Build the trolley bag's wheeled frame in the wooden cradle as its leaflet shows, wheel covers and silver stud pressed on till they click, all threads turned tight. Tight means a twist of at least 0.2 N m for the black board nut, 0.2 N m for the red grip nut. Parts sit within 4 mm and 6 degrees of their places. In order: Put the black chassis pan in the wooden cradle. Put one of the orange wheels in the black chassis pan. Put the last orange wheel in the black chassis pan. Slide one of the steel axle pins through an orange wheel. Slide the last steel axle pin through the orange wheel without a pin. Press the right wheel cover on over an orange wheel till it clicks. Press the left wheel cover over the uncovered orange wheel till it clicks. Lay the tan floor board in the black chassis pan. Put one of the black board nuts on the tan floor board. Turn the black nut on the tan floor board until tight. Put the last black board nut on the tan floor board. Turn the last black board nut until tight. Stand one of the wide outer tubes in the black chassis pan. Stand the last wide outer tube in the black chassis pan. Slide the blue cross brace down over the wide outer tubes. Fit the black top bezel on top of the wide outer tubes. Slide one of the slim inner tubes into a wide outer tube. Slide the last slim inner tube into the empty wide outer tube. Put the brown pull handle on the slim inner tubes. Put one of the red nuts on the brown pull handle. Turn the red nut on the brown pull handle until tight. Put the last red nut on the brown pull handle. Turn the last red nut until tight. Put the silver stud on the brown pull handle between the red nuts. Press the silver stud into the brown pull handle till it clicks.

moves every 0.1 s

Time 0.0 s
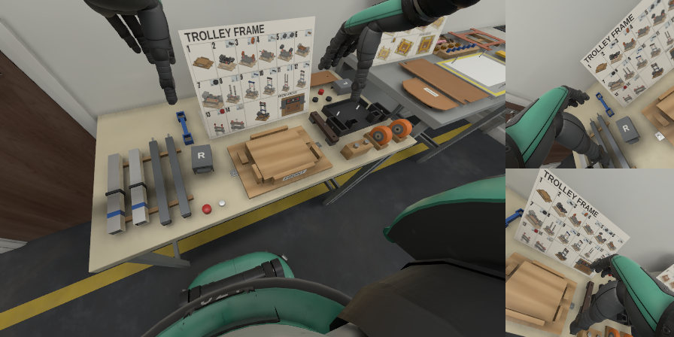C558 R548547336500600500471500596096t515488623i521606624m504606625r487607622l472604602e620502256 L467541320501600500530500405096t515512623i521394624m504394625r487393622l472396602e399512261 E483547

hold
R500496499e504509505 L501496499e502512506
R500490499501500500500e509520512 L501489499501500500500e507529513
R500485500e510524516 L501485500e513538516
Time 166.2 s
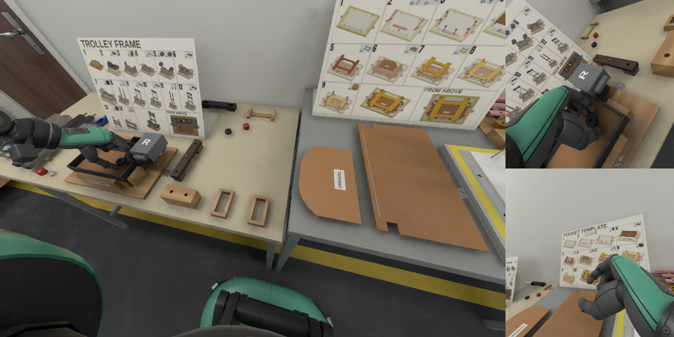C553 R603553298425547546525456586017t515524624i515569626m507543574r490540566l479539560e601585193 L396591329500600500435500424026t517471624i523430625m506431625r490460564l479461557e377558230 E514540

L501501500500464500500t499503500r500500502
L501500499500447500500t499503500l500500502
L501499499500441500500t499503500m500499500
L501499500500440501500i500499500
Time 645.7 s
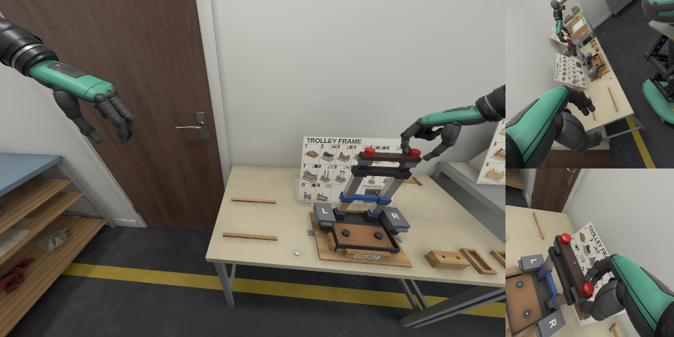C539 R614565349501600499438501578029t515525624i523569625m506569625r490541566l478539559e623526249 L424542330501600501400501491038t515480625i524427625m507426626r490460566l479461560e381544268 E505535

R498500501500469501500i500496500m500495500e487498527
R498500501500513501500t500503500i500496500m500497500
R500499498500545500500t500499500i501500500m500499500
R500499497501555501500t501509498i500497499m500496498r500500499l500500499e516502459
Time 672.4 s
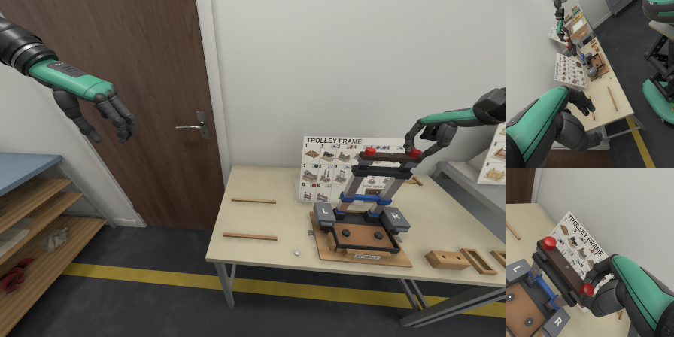C539 R614565349500600500475500597015t516532624i524562625m505562625r490540561l479540555e625526242 L424542330501600501400501491038t515480625i524427625m507426626r490460566l479461560e381544268 E505535

R500499499499503500500t500522492i499488496m500488495r500500497l500500498
R500499499499509500500t500520493i498490497m501489496l500500498
R500499500500513500500t500518494i498491497m500490496r500501497l500500498
R500499500500515500500t500516494i498492497m499491496l500501498
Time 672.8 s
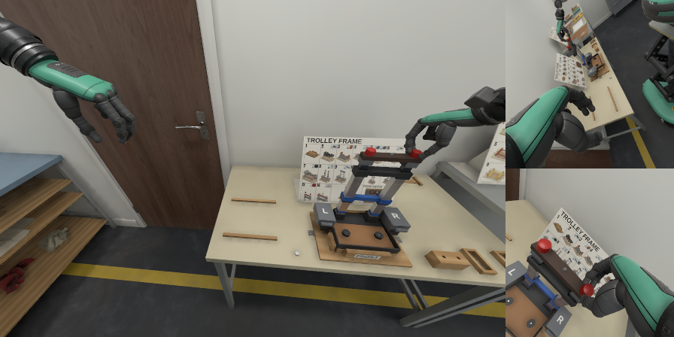C539 R614565349500600500487500599016t514531624i524561625m507563625r490541558l479540553e626526241 L424542330501600501400501491038t515480625i524427625m507426626r490460566l479461560e381544268 E505535

R500499500500515500500t501515495i499493498r500501498
R500499500500515500500i499494498m499491496r499501498l500501499
R500499499500515500500t505517495i499494498m500490496l500501499
R500499499500515500500t506521493i498492497m500488495r499501499
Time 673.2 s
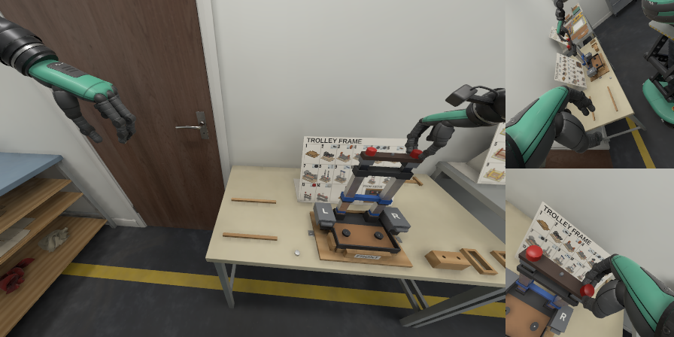C539 R614565348499600500508500600016t511531624i524560625m507563625r490542556l478542551e626526240 L424542330501600501400501491038t515480625i524427625m507426626r490460566l479461560e381544268 E505535

R500499499500515500500t507524492i498491497m499486494r500502499
R500499500499515500500t508526490i498490496m498485493e498493503
R500499500499515500500t509526490r500501500
R500499500500515499500
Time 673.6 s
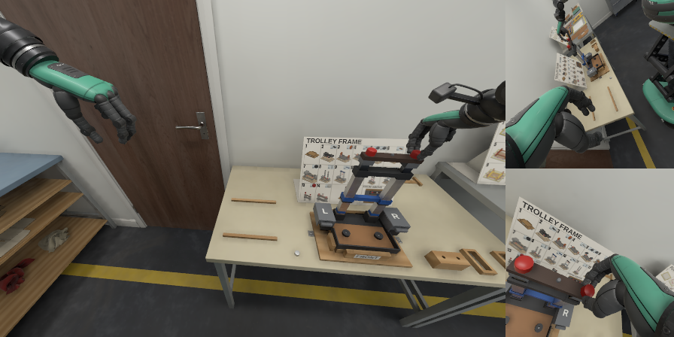C539 R614566349499600500528501596015t510531623i523559624m506563625r490543556l478542551e625525241 L425542330501600501400501491038t515480625i524427625m507426626r490460566l479461560e381544268 E505535

R500499499500515499500t510526490
R500499499500515500500
R500499500499512500500t511525491i498491497m500485494
hold
